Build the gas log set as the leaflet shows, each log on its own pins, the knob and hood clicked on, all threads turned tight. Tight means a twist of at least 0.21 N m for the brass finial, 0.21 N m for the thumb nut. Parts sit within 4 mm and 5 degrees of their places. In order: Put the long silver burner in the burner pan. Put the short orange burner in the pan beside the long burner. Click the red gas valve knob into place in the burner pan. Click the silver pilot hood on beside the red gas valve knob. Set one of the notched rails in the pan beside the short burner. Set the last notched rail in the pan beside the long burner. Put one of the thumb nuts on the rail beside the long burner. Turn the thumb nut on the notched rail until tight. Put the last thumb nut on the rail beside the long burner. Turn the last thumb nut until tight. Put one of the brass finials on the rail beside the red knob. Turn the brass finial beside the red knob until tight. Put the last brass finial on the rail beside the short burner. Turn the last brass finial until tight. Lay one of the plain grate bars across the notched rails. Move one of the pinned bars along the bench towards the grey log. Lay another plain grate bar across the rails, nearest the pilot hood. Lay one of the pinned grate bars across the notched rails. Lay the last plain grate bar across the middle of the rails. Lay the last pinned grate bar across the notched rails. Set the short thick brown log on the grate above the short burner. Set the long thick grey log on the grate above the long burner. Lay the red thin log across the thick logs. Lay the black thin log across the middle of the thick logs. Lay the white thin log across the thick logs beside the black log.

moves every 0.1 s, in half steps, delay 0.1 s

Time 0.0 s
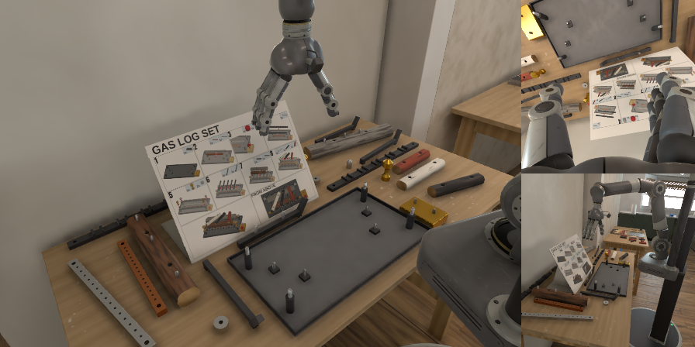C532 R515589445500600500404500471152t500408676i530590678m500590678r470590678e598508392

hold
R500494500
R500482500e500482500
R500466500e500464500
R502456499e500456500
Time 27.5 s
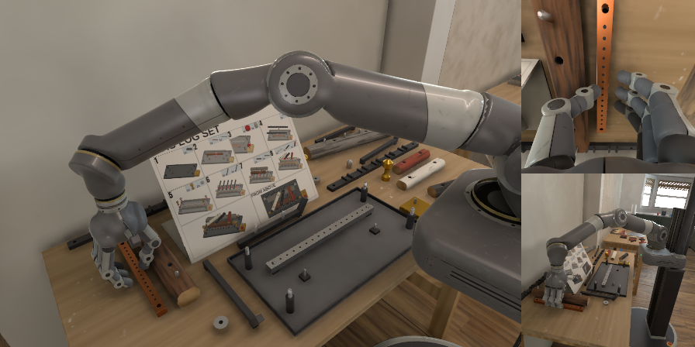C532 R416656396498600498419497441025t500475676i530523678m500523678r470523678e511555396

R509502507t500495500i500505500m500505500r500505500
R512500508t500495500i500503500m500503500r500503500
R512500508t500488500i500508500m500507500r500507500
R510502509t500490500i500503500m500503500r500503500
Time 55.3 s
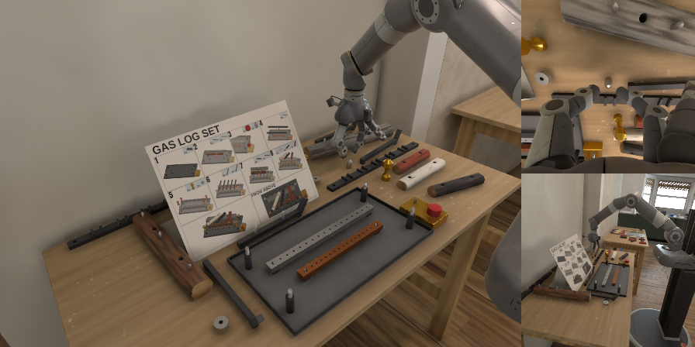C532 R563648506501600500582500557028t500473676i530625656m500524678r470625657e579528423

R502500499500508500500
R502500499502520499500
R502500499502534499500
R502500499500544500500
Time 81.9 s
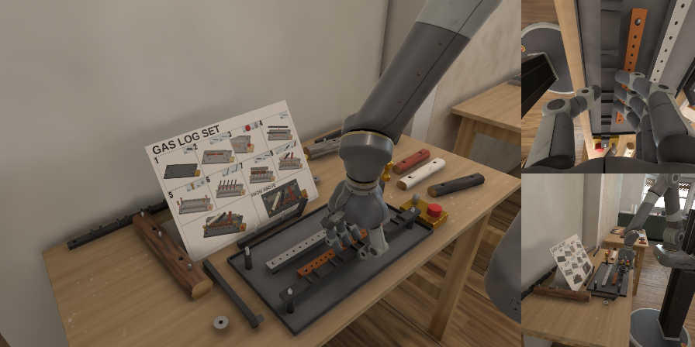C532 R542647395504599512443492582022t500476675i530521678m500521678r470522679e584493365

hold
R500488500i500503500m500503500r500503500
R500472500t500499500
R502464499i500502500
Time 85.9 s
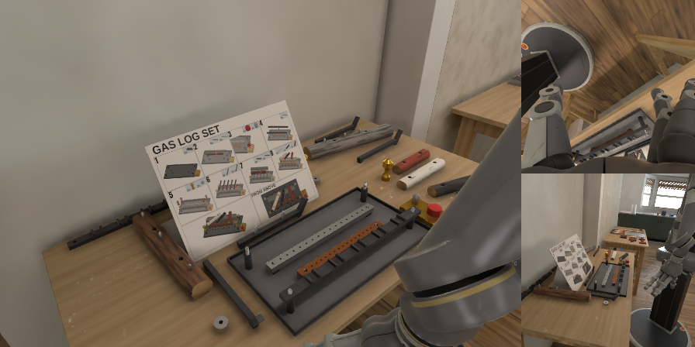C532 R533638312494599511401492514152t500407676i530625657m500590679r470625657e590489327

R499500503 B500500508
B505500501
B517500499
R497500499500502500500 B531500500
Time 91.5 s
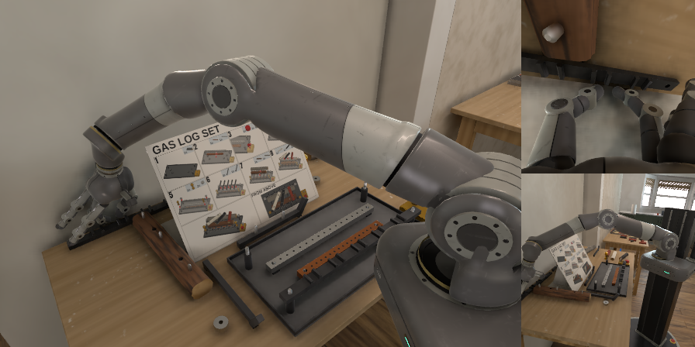C532 R386659448471594519431494428014t500480676i530625656m500518678r470625657e487555393

hold
hold
hold
R505502491
R511502485
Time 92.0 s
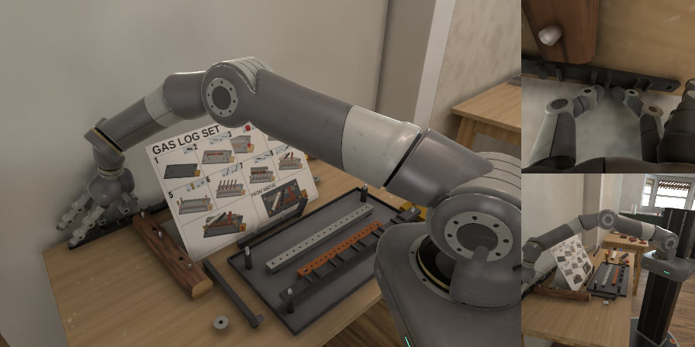C532 R387659448471594519431494428014t500480676i530625656m500518678r470625657e487554393

R516502480
R516502476499502498500
R517502473
R517502473
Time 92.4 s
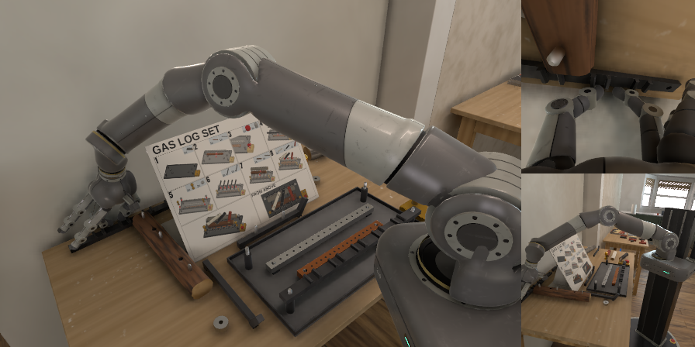C532 R390659444472594520431494428014t500480676i530625656m500518678r470625657e488549391

R515502479
R511500485t500501500
R507486491
R503472497
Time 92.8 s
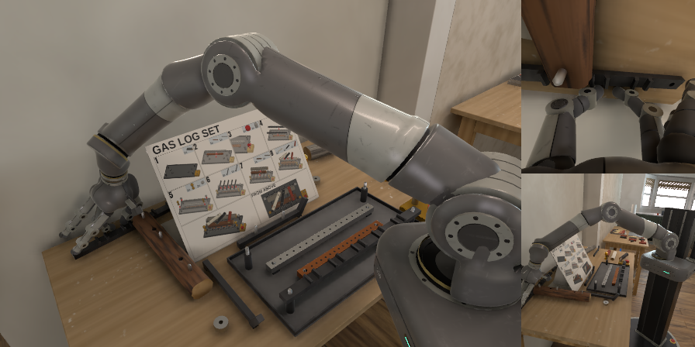C532 R392659441472594519431494428014t500480676i530625656m500518678r470625657e489544390

R501464502500500500500
R497468503
R497482503
R500494500t500499500
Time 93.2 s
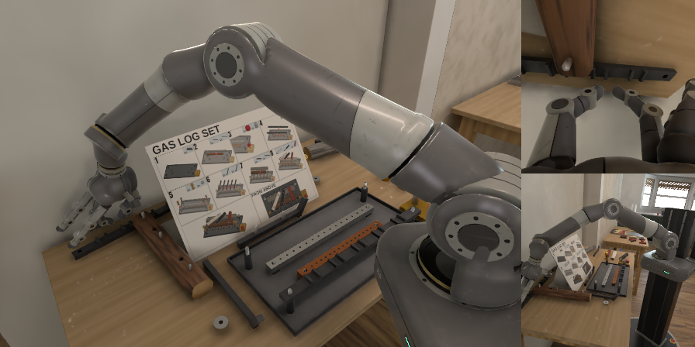C532 R392652441472594519431494428014t500481676i530625656m500518678r470625657e490541389

hold
hold
R500490500
R500482500
R500484500
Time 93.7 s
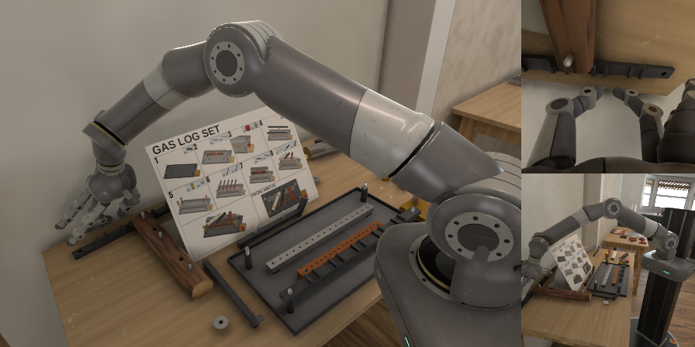C532 R392651441472594519431494428014t500480676i530625656m500518678r470625657e491540389

hold
hold
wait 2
Rt500490504i500495504m500510503r500495504
Rt500466508i500484512m500532506r500484512
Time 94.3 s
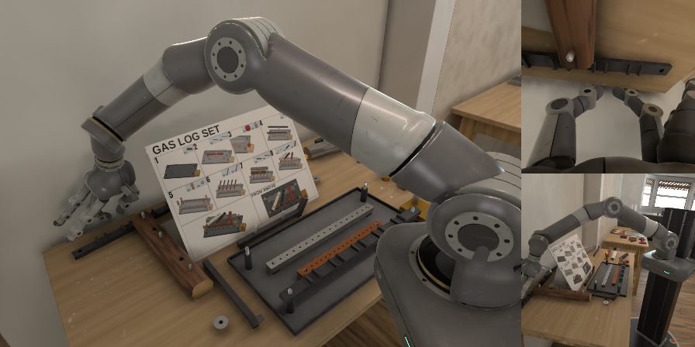C532 R392649441472594519431494428015t500480676i530625657m500518678r470625657e491540389

Rt500447505i500473518m500556504r500476516
Rt500440497i500471517m500558498r500472516
Rm500543494r500479511
Rt500473493m500523494
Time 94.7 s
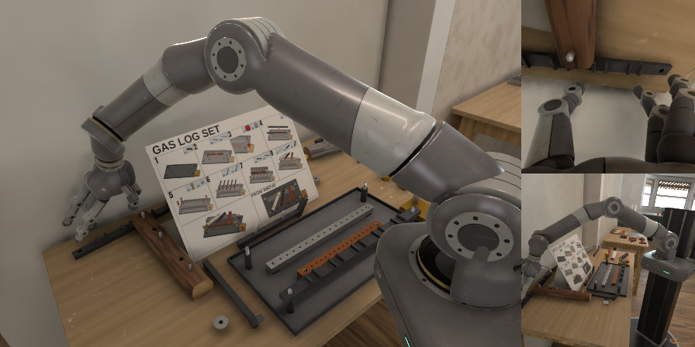C532 R392649441472594519431494428125t500427682i530597675m500576683r470598675e491540389

Rt500486495
hold
R500498500500502500500t500500498i500495500m500497499r500495500
R503488497496510502500t500510499i500487500m500488499r500488500
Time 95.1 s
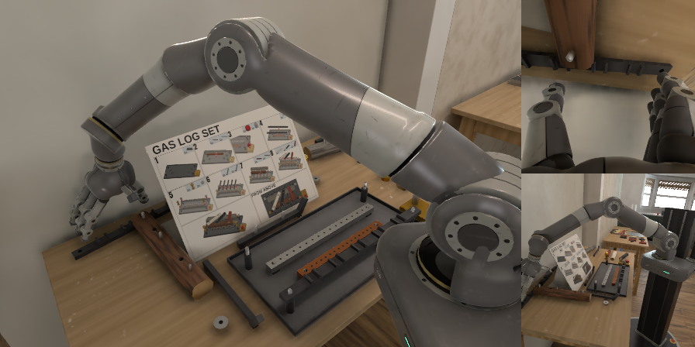C532 R392649441472594519431494428152t500409676i530591678m500590679r470590678e491540389

R506474493492520501500t500511500i500488500r500489500
R514458492485534500500t500511500i500488500m500490500r500489500
R518454492478548500500t500508500i500488500m500489500r500489500
R524462496474566500500t500507500i500488500m500488500r500489500
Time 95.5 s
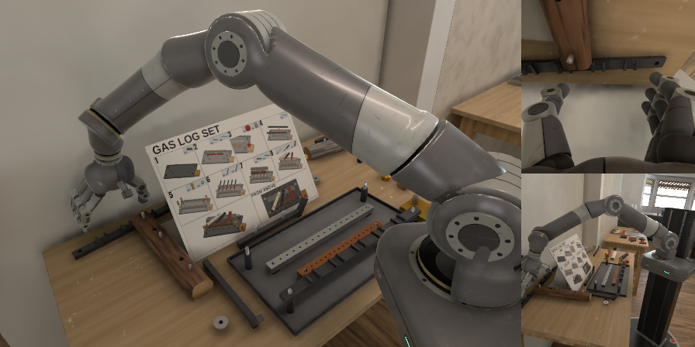C532 R394643439475595517417488445132t500421676i530575678m500577678r470576678e492535387

R533478501470580500500t500506500i500488500m500489500r500489500
R538494513469586498500t500506500i500488500m500489500r500489500
R541506526472588494500t500507500i500488500m500488500r500489500
R546526537473588492500t500508499i500488500m500488500r500489500
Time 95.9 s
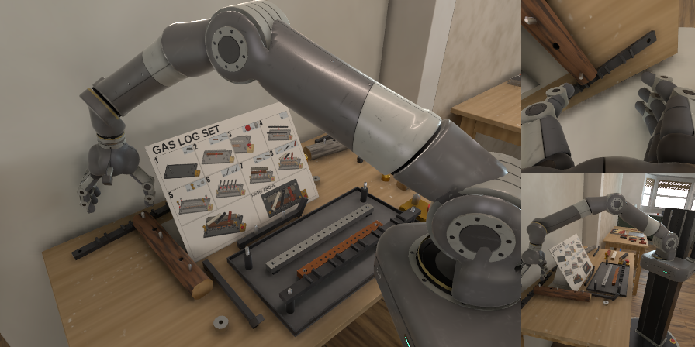C532 R402639441483598508402483507111t500428677i530560678m500562678r470562678e492536387

R546542544476584490500t500509499i500488500m500488500r500489500
R541544546482570492500t500510499i500488500m500488500r500489500
R531534539488554492500t500510500i500488500m500488500r500488500
R523522529493538494500t500511500i500488500m500488500r500488500
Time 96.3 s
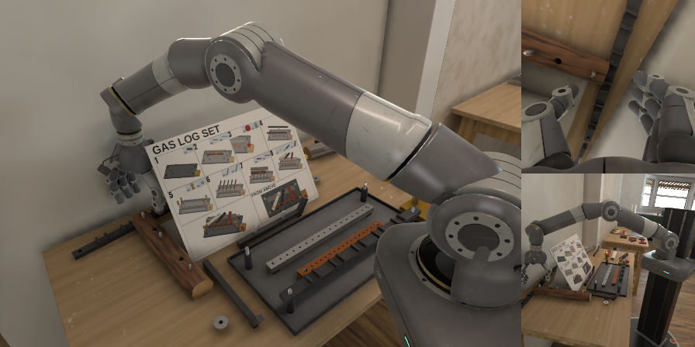C532 R411647450492600499423494563086t500438676i530546678m500548678r470549678e490547393

R515514522494524496500t500511500i500488500m500488500r500488500
R509508511t500510500i500488500m500488500r500487500
R502504504500502500500t500512500i500489500m500488500r500487500
Rt500512500i500495500m500495500r500494500
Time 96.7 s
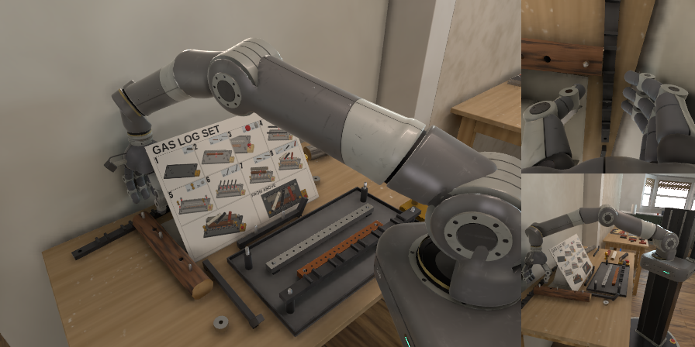C532 R414650454494600497433498574061t500450676i530532678m500534678r470534679e490550395

R499498498t500512500i500496500m500495500r500494500
Rt500512500m500497500
Rt500512500i500498500m500497500
Rt500503499i500497499m500497499r500497499
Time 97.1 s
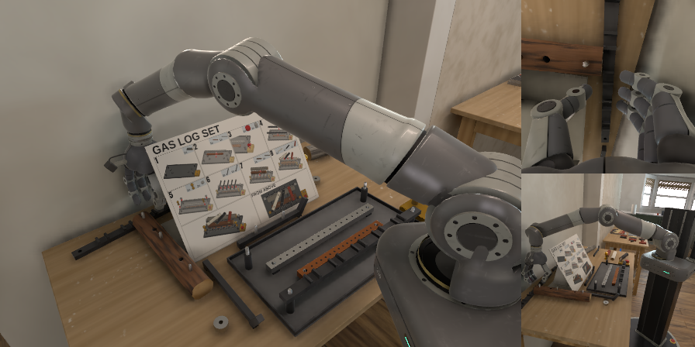C532 R414650454494600497433498575041t500463676i530527678m500527678r470526679e490550395

Rt500514496i500492498m500491498r500492498
R499506498t500505500i500499500m500499500r500501500
R499520498t500509498i500497499m500497499r500497499
R499534498t500499502i500504501m500504501r500504501
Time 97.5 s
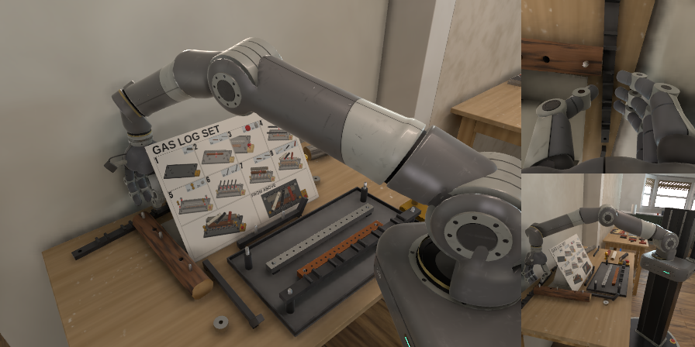C532 R414650454494600497433498574026t500473674i530522677m500522677r470522677e490550395

R497540499
R500536500500498500500
R500522500
R500508500500500500500t500505500i500496500m500495500r500495500
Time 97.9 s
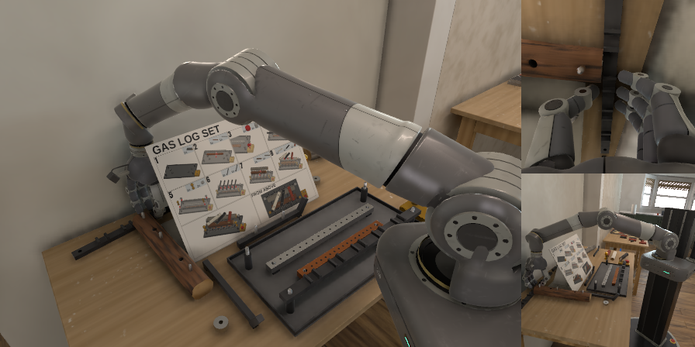C532 R414659453494600497433498574030t500472676i530526678m500525678r470525678e489555396

R500502500m500495500
Rt500505500i500495500m500495500r500495500
R501502502t500505500i500496500m500495500r500494500
Rt500505500i500496500m500501500r500499500
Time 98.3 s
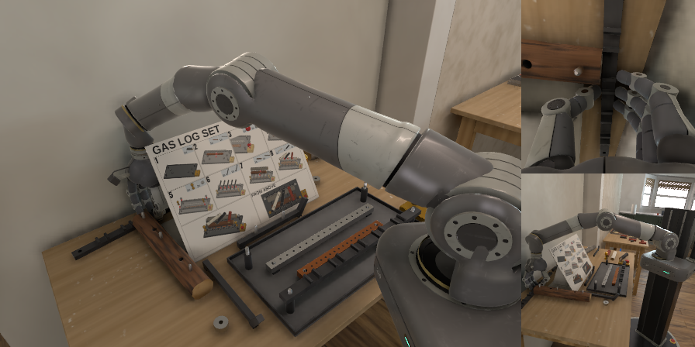C532 R414659454494600497433498574023t500476676i530522678m500522678r470522678e489556396

R500500500t500504499i500499500m500498499r500497499
Rt500519492i500491497m500490496r500489496
Rt500533483i500483493m500481493r500481492
Rt500539477i500479491m500477491r500477490
R500492500t500538478
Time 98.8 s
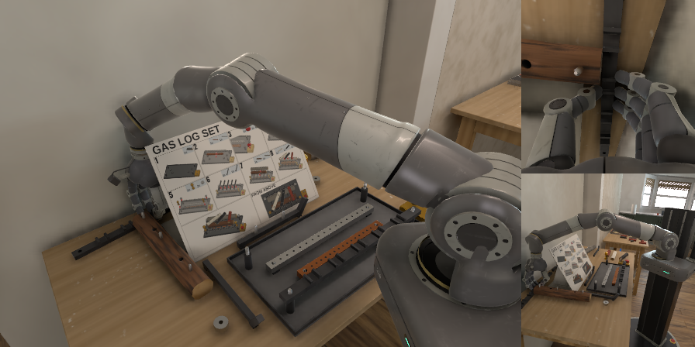C532 R414660454494600497433498574018t500479675i530519677m500520678r470520678e489556396

R500472500i500479492r500477491
R500442500
R501402502i500478491m500477491
R504370500
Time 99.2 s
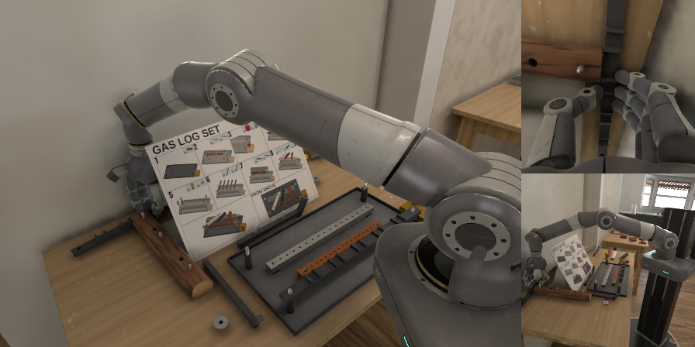C532 R414655454495600497433499574017t500480675i530520678m500520678r470519678e489553395

R507358501i500481492m500474489r500482493
R510372502t500518490i500493498m500481493r500492498
R510378502t500483510i500514508m500503502r500513508
R509416501t500487510i500511509m500499502r500510508
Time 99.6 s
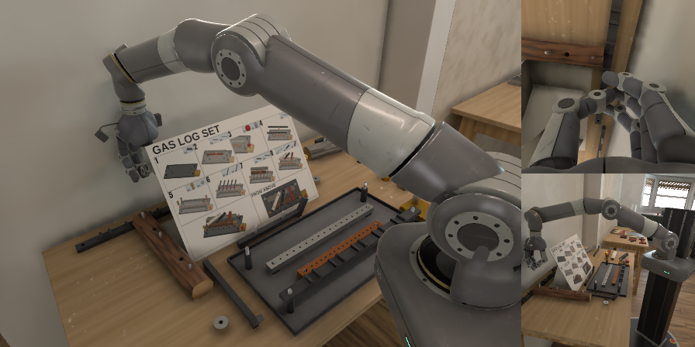C532 R415623454494600497433498574000t500501666i530498670m500515676r470497670e494538392

R504468498t500489509i500508507m500497501r500508507
Rt500496504i500500502r500501502
Rt500502501i500497500m500495500
R502500499m500495500
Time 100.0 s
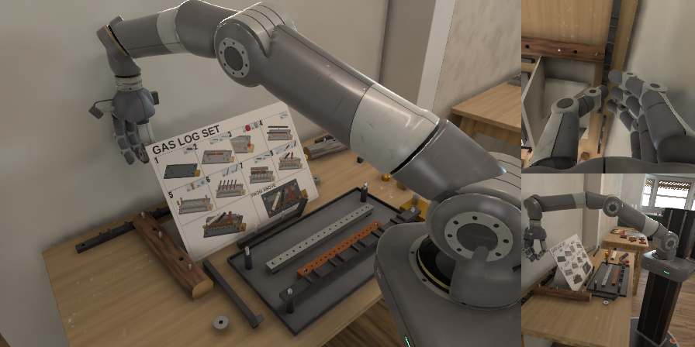C532 R416615454494600497433498574001t500489676i530508678m500513678r470507678e494537392

Rt500502500m500495500
Rt500503499m500498500r500498500
R500500500t500508497i500496499m500496498r500495499
Rt500503499i500499500m500498499r500498500
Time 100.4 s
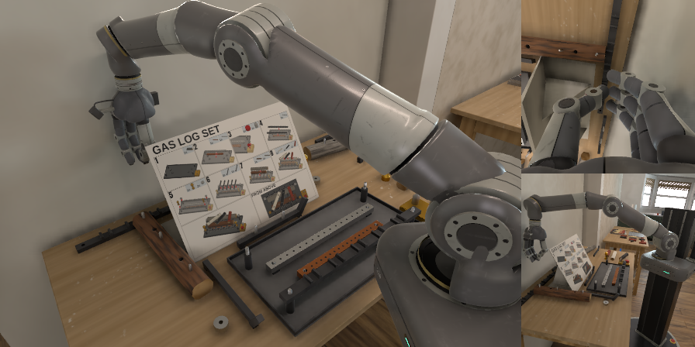C532 R416615454494600497433498574000t500490676i530506678m500511679r470506678e494538392

hold
hold
Rr500501500
hold
hold
hold
Rt500502499
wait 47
R500520500500502500500
R502544499500504500500t500499499i500503500m500500499r500503500
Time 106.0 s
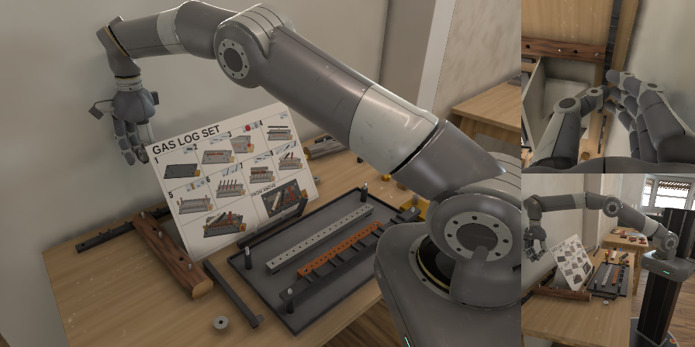C532 R416615454494600497433498574000t500491676i530505678m500511679r470505678e494538392

R503576501500508500500t500490501i500512501m500507500r500512501
R503600501501510502500t500482501i500519501m500514500r500520501
R504612500501510502500t500481500i500519500m500514500r500519500
R504604500503510501500t500487500
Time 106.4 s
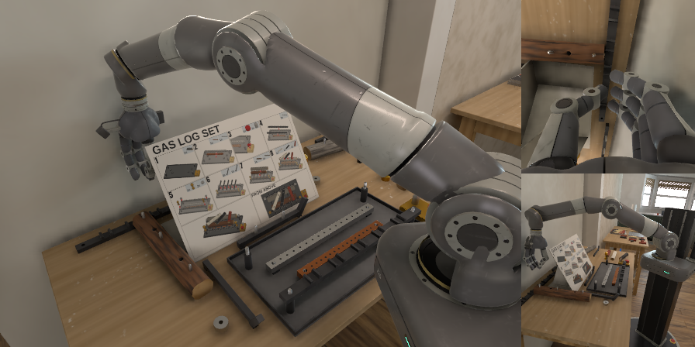C532 R417634455494600497438498578016t500481676i530518678m500520678r470518678e492542393

R503578501
R502548499501504502500t500497500i500502500
R502522499m500501500
hold
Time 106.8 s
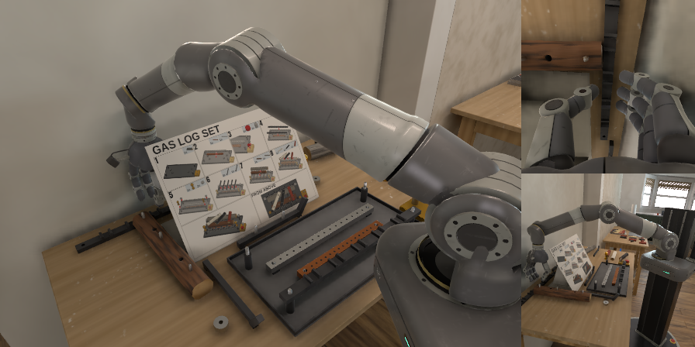C532 R417649455493600498441498581032t500471676i530527678m500526678r470527678e491546394

hold
hold
R501516502499500498500
R501534502
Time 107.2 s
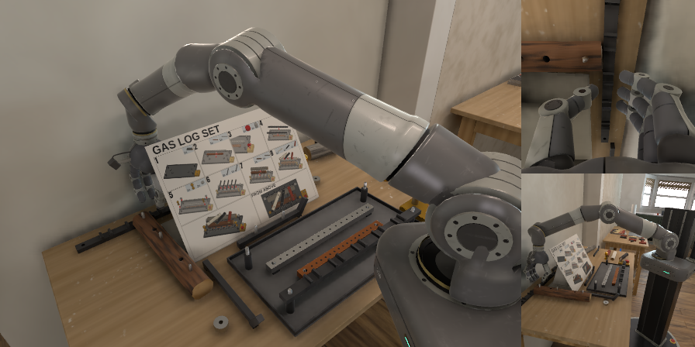C532 R417650455493600498441498581033t500471676i530527678m500527678r470527678e491547394

R501544502
R501538502
R501526502
R500512500t500505500i500496500m500495500r500496500
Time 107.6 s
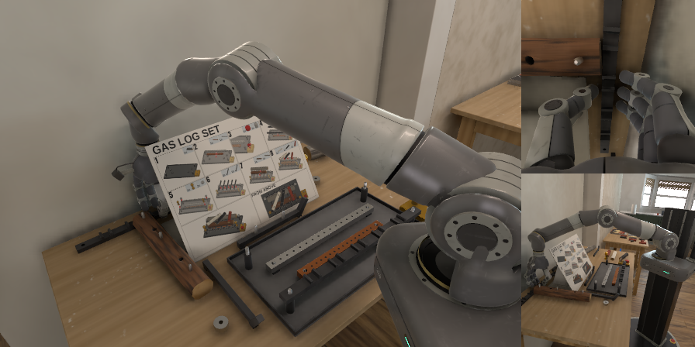C532 R417659455494600498441498581033t500471676i530527678m500527678r470527678e490552396

hold
R500502500t500505500i500495500m500495500r500495500
Rt500505500i500496500m500494500r500495500
Rt500505500i500496500m500494500r500495500
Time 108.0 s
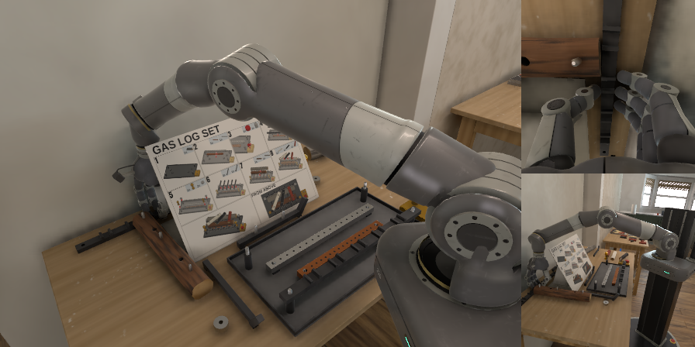C532 R417660455494600498441498581022t500476676i530522678m500521678r470522678e490553396

Rt500500499i500496500m500494500r500495500
Rt500500499i500495500m500500499r500500501
Rt500509497i500497499m500494498r500497499
Rt500526490i500490496m500487495r500489496
Rt500539480i500483492m500479491r500481491
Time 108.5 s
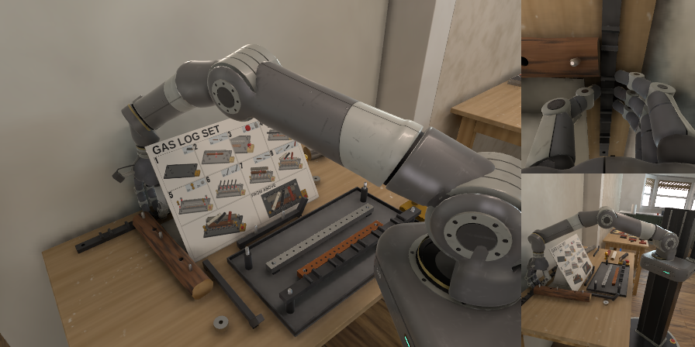C532 R417660455494600498441498581019t500477676i530519678m500519678r470520678e490553396

Rt500541477i500479491m500476490r500478490
R500496500
R500488500r500479491
R500480500t500539478
R500470500
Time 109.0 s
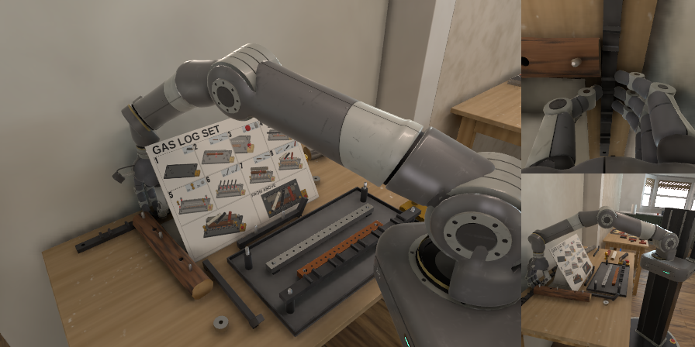C532 R417659455494600498441498581017t500479675i530519678m500519678r470519678e490552395

R500464500
R500458500
R500464500
R500474500
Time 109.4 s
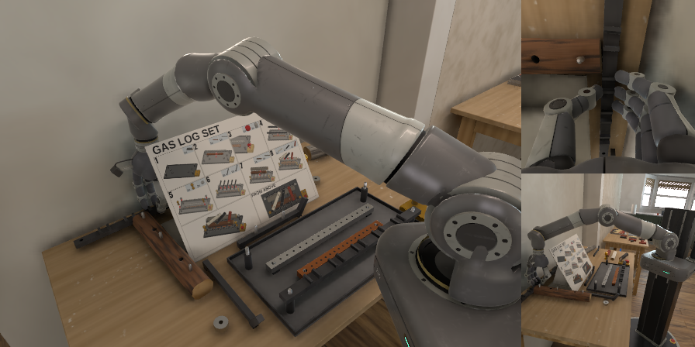C532 R417653455494600498441498581017t500479675i530520678m500520678r470519677e490549394

R501484497
hold
hold
R500492500
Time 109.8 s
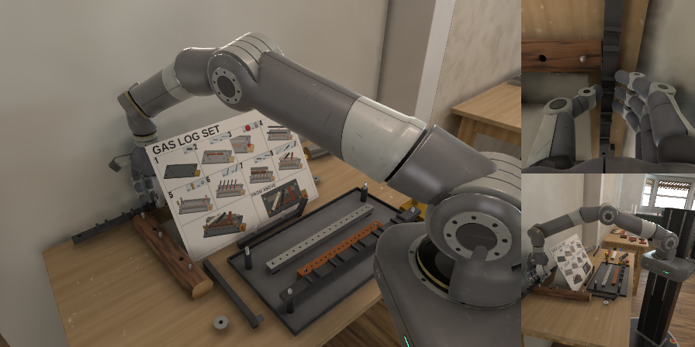C532 R417651455494600498441498581017t500479675i530520678m500520678r470519677e491548394

hold
hold
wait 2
R501492497
Ri500478490m500475489
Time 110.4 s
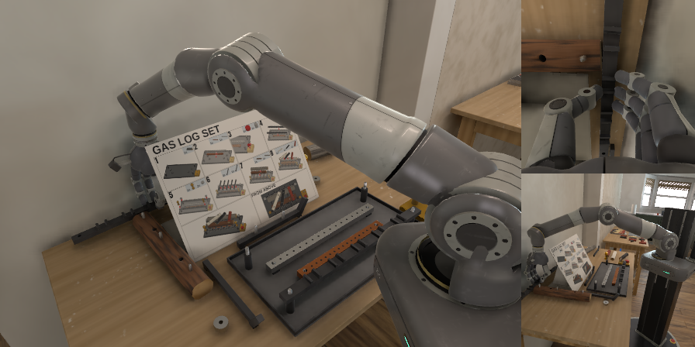C532 R417651455494600498441498581017t500479675i530520678m500520678r470519677e490548394

hold
hold
R502480499
R502464499
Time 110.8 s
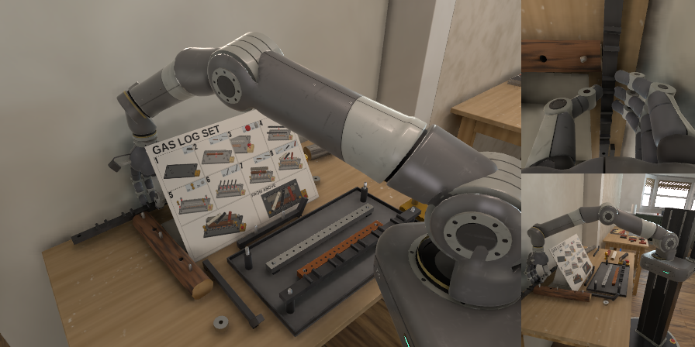C532 R417650455494600498441498581017t500479675i530520678m500520678r470519677e491547394

R500442500
R502428499498500501500
R500410500
R502398499
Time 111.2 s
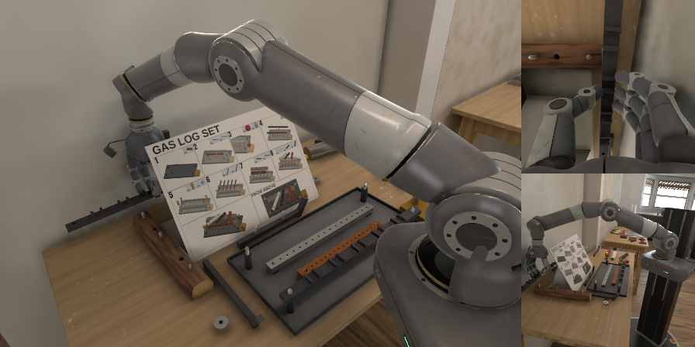C532 R417636455494600498441498581017t500479675i530520678m500520678r470519677e493541393

R501390497
R502388499t500538479i500477490
R504388500
R510390498
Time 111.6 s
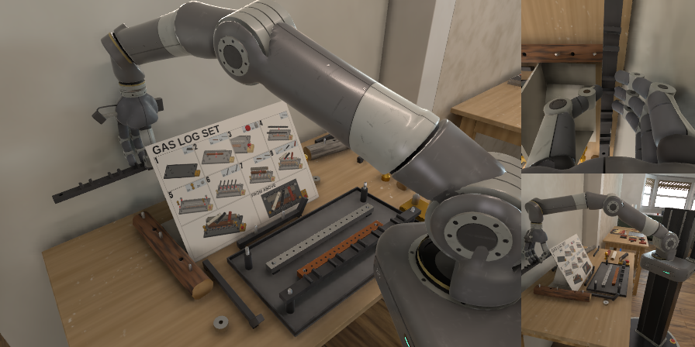C532 R417613455494600498441498581017t500479675i530520678m500520678r470519677e495535391

R523394493
R539398490
R557408487
R573422483498500501500
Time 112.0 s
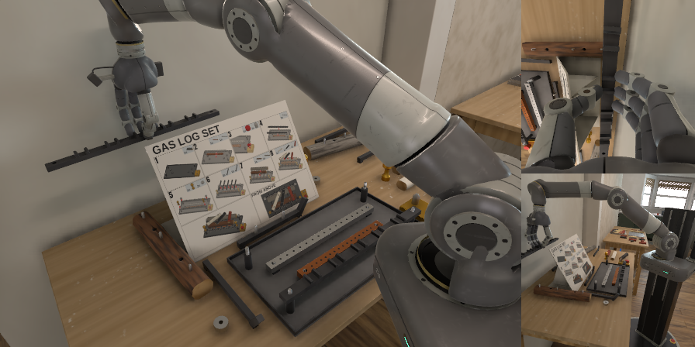C532 R425592453494600498442498581017t500479675i530520678m500520678r470519677e502523387

R587446479
R597468477498500501500
R602486475
R603496477498500501500
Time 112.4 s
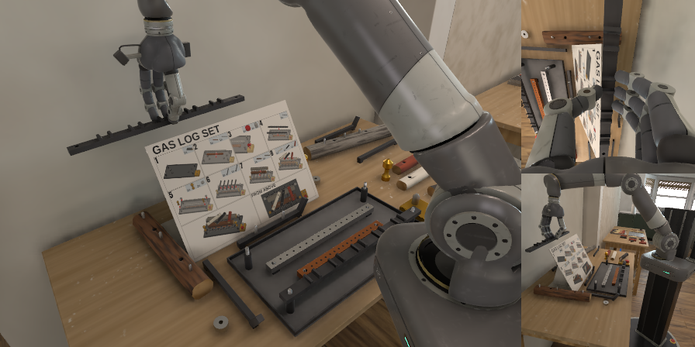C532 R443585449493600497442498581017t500479675i530520678m500520678r470519677e513508380

R601510478
R597524479
R590540478
R585548480498500501500
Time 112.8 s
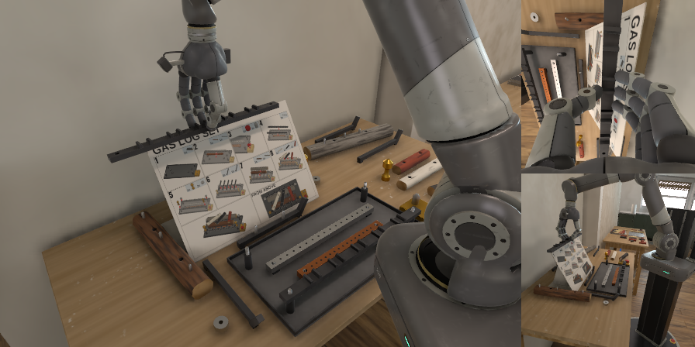C532 R467592444492600497441498581017t500479675i530520678m500519678r470519677e530495370

R583554481
R583556481
R580556480498500501500
R581556482
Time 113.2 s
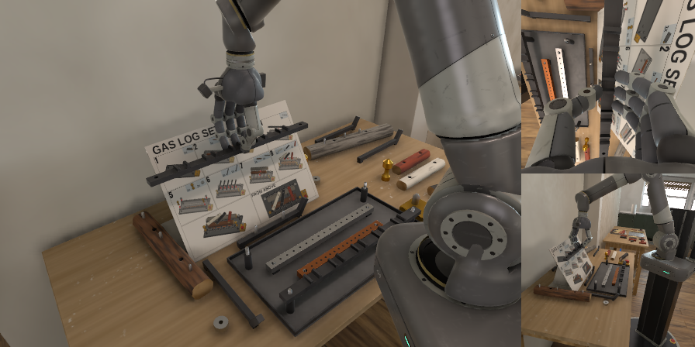C532 R483604440492600497441498581017t500479675i530520678m500519678r470519677e536492368

R582554483
R583556481
R580556480498500501500
R580556480
